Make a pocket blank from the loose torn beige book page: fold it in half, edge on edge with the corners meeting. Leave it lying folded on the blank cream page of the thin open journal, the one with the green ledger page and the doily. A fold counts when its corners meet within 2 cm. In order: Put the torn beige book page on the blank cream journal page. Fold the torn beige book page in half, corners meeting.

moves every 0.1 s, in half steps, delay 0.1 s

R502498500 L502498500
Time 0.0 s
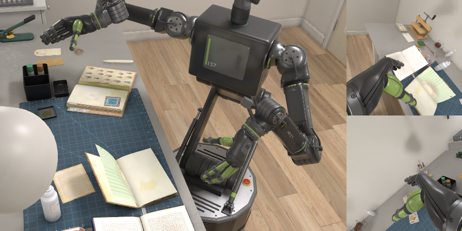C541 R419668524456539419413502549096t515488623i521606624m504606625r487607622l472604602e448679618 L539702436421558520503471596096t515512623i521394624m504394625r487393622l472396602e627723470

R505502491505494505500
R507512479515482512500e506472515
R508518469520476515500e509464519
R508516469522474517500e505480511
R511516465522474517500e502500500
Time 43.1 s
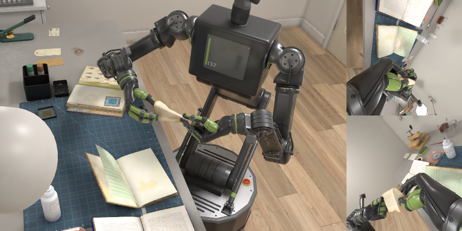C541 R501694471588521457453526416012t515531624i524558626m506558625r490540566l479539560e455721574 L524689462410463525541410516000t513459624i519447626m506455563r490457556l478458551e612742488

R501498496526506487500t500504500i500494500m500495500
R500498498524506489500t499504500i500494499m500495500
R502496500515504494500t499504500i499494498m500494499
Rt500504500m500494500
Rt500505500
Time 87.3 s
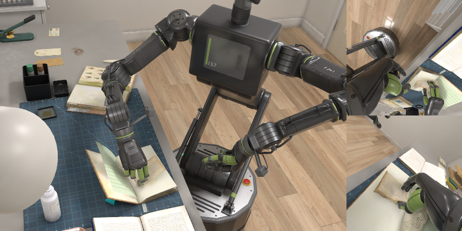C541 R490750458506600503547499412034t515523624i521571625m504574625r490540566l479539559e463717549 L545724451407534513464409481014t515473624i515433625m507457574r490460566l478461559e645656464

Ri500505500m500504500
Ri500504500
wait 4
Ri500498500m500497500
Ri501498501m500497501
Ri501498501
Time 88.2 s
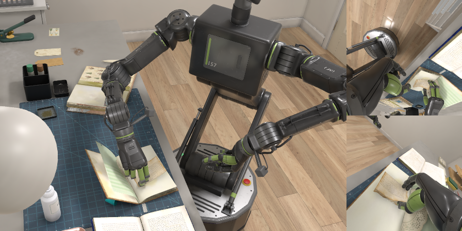C541 R490750458506600503547499412040t515523624i521577625m504578625r490540566l479539559e463717549 L545724451407534513464409481014t515473624i515433625m507457574r490460566l478461559e645656464

Ri501498501m500497501
R501510504i501498501
Ri500498501
Ri500498501m500497501
Ri500497501
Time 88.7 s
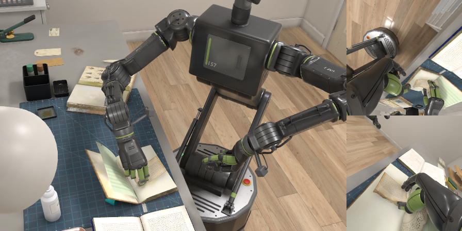C541 R491750458507600502547498412038t515521624i522575627m504574626r490540566l479539559e463718549 L545724451407534513464409481014t515473624i515433625m507457574r490460566l478461559e645656464

Ri500496500m500497500
Ri500495500m500496500
Ri500494499m500496499
Rm500496499
Rm500495499
Ri500495499
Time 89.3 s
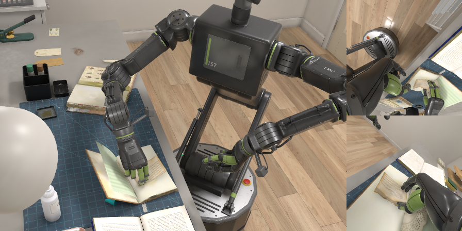C541 R491750458507600501547498412035t515521624i521572627m504571627r490540566l479539559e463718550 L545724451407534513464409481014t515473624i515433625m507457574r490460566l478461559e645656464

R499512506504500503500
R499512506506500503500m500496500
hold
Rm500496499
Rm500495499
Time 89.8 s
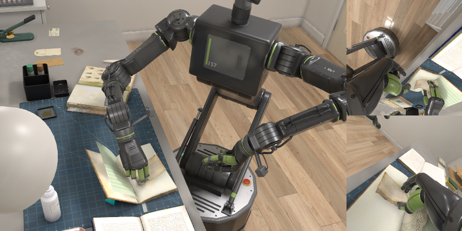C541 R491749458506600503547499412033t514520625i521570627m504568627r490540566l479539559e463717549 L545724451407534513464409481014t515473624i515433625m507457574r490460566l478461559e646656464

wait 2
Rt501500500i503504499m502506499
Ri503504498m502507498
Ri503504498m503507498
Rt500498500m503505499
Ri500501500m501501500
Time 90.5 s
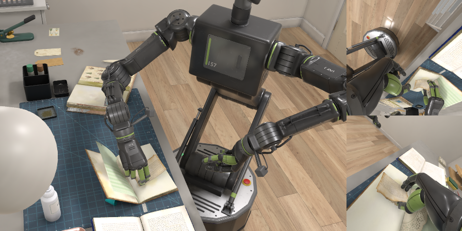C541 R491750458506600503547500412036t515522624i524574625m506574625r490540566l479539559e463717549 L545724451407534513464409481014t515473624i515433625m507457574r490460566l478461559e645656464

R499508506494500497500i499499501m499498501
R499504508489500494500t500502500i499500501m499499500
R497504508485500492500t501507499i499498500m499498499r500500498l500500498
R497504508485498490500t501510499i499496500m500496499r500500497
R499504506489498492500t501508499m500497500l501500497
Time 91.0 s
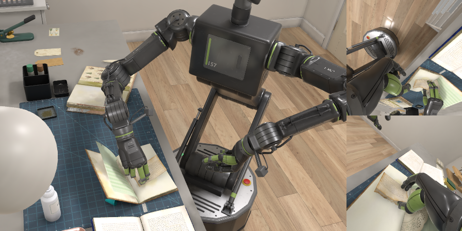C541 R490749459509600497547494412035t515524624i524574625m506574625r490540565l479539559e462719552 L545724451407534513464409481014t515473624i515433625m507457574r490460566l478461559e646656464

R502506502494500497500t500505500i500498500r500500497
Rm500499500r500500497l500500498
Rt500499501l500500498
Rr499501499l500501499
Rt500497500i498498500m499498501
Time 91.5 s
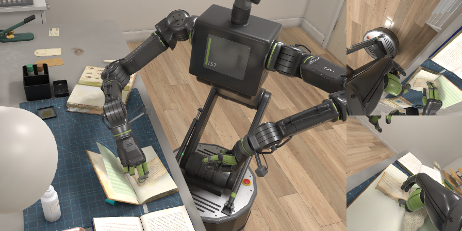C541 R490749459511599493547489413026t515529623i523571625m506571624r490540560l479539555e462720554 L545724451407534513464409481014t515473624i515433625m507457574r490460566l478461559e645656464

Rt499495500
Rt499494500m499498501
Rt499492500i499498500m499499500
Rm499500500
R500504502t500496501
Rt501501501
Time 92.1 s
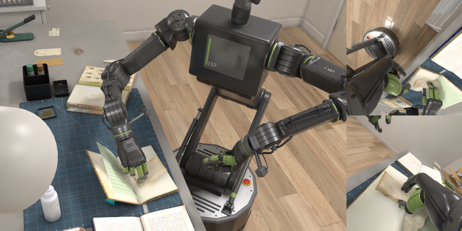C541 R490750459511599493547489413026t515526622i521568625m505569625r490541560l479540555e462721554 L545724451407534513464409481014t515473624i515433625m507457574r490460566l478461559e646656464

Rt501503501
hold
R502504502
hold
hold
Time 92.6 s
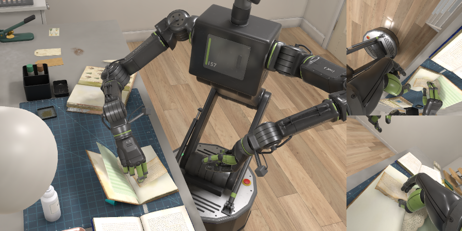C541 R490750459511599493547489412024t516529623i521567625m504569625r490541560l479540555e462720554 L545724451407534513464409481014t515473624i515433625m507457574r490460566l478461559e645656464

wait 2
R502504502500500500500
R504508501504500503500
R504510499509500505500
R504510499511500506500
R504512499509500505500
R504510499506500503500
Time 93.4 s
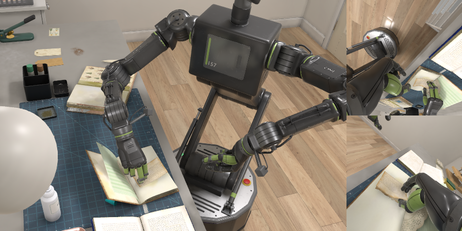C541 R490750459508600499547495412024t516529623i521567625m504569625r490541560l479540555e462719551 L545724451407534513464409481014t515473624i515433625m507457574r490460566l478461559e645656464

hold
hold
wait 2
R502510502502500500500t501502501
R502512502504500501500
hold
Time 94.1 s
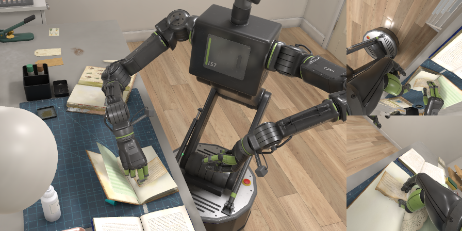C541 R490750458506600502547499412024t516528623i521566625m504568625r490541560l479540555e463718550 L545724451407534513464409481014t515473624i515433625m507457574r490460566l478461559e645656464

hold
hold
hold
R501514504502498502500
R501512504504498503500
hold
